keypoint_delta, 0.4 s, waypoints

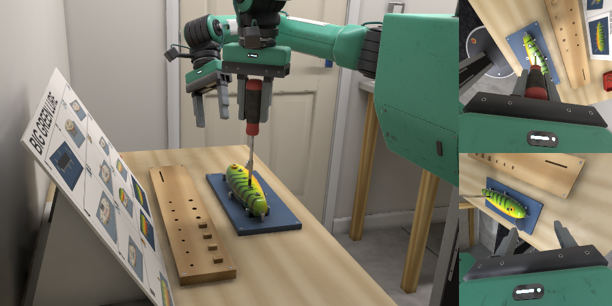R -31 276 992, 13 86 -49, -68 44 59, 70. L 50 208 783, 0 100 0, -94 0 33, 29. Base. Camera 387, 1 34 94, 100 -3 0

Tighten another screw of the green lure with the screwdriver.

R500500500 L500505499516501507485500493 B500500500
